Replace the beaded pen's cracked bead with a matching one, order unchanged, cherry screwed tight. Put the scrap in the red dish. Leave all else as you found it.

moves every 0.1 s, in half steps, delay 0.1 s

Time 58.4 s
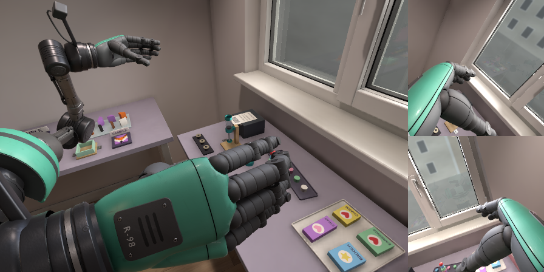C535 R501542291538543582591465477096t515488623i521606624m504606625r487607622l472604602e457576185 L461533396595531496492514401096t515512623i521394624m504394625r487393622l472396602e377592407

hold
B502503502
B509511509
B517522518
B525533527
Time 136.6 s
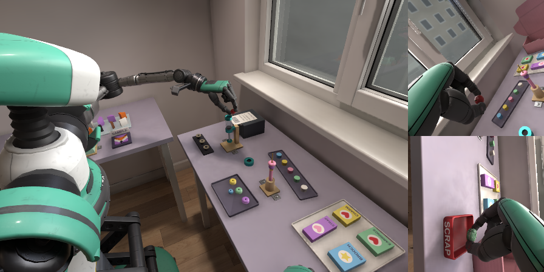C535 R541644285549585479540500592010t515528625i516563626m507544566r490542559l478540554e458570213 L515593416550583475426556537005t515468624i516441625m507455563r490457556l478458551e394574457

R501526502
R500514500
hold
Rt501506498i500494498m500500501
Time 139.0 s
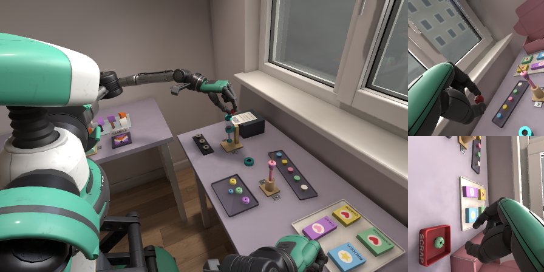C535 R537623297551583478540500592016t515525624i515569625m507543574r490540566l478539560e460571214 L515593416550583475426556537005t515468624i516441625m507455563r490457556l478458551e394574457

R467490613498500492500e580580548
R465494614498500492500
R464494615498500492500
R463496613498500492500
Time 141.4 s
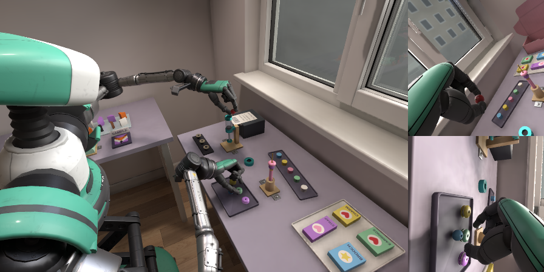C535 R515645370559577474540500592019t515523624i516571625m507543574r490540566l479539560e489614277 L515593416550583475426556537005t516467624i515440626m507455563r490457556l478458551e394574457

R500514500
R500508500
R500504500
hold
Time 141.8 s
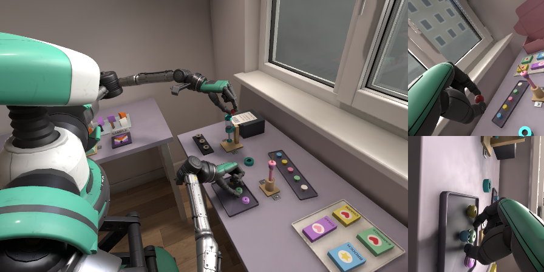C535 R515648370559577474540500592020t515522624i515571625m507543574r490540566l479539560e489615277 L515593416550583475426556537005t516467624i515440626m507455563r490457556l478458551e394574457

hold
Rt501505500i500496500
hold
Rt501505500i500495500
Rt501505500i500495500
Ri500495500
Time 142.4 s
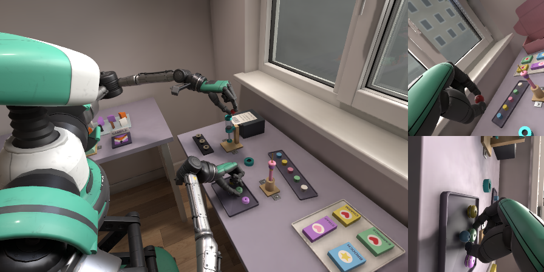C535 R515648371559577475540500592013t514527624i515567626m507543574r490540566l479539560e489615277 L515593416550583475426556537005t516467624i515440626m507455563r490457556l478458551e394574457

Rt500504500i500494500
Rt501505500i501494500
Rt501501499i501497499
Rt501505499i501493498m500501499r500500499l500500499
Rt501509497i501489496m500500497r500500497l501500497
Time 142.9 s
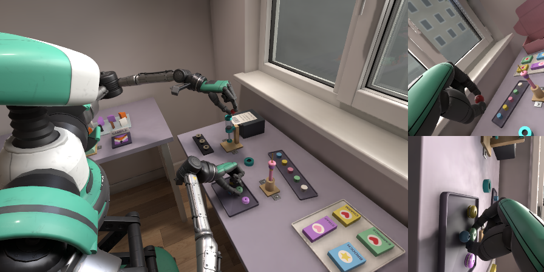C535 R515647371559577475540500592010t514529625i515564626m507543574r490540566l479539560e489615277 L515593416550583475426556537005t516467624i515440626m507455563r490457556l478458551e394574457

Rt502512497i502488497
Rm500500497r500500497l501501497
R499490498i502489497m500500497r500500497l501500498
R499472498m500500497r500500497l500500498
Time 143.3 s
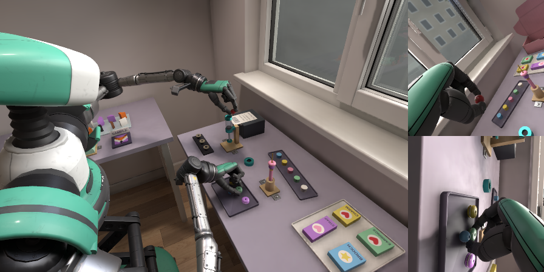C535 R515647370559577475540500592008t515530624i515563626m507543571r490540563l479540556e489615277 L515593416550583475426556537005t516467624i515440626m507455563r490457556l478458551e394574457

R502448499500494500500t501510497i501491497m500500497r500500497l500500498e517478497
R506428499500484500500t500506498i500494498m500500497r500500497l500500498e523466488 Lt500486496i503515495
R512412497500476500500t500505499i500496499m500500497r500501498l500501498e524458478
R515400498500472500500m500501498e522454475
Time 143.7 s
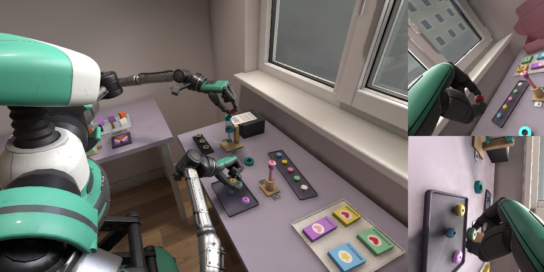C535 R516636370561576479533500594009t515529624i515563625m507544567r490540559l479540554e492610274 L515593416550583475426556537005t515467624i516440626m507455563r490457556l478458551e394575457

R524398497500470500500i501495499m500501500r499502500l500501500e522450475
R534400498500468500500e520448474
R547410500500468500500t500506498i501493498
R561420501500470500500t501508498i501492498
